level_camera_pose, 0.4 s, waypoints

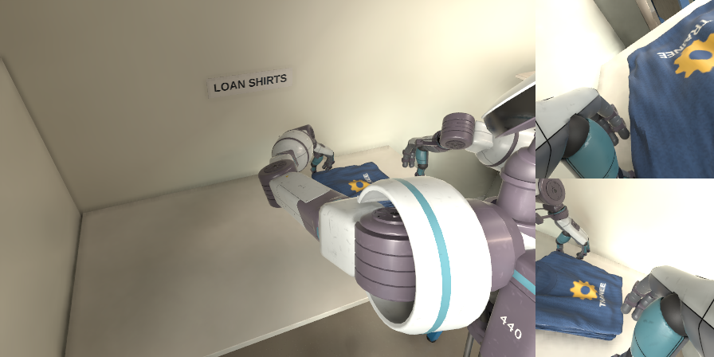R 508 683 919, -1 100 0, -2 0 100, 66, tips 21 15 153, 30 101 155, 6 101 155. L 244 908 1226, -3 100 8, -84 2 -54, 50, tips 21 -23 153, 30 -93 154, 6 -93 154. Base. Camera 959, 0 62 79, 100 1 0
R627671480499600500498500600066t500500500i500500500m500500500 L561727556497600508416502446050t500500500i500500500m500500500 B500500500

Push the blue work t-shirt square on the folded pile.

L562727554497600508416502446050
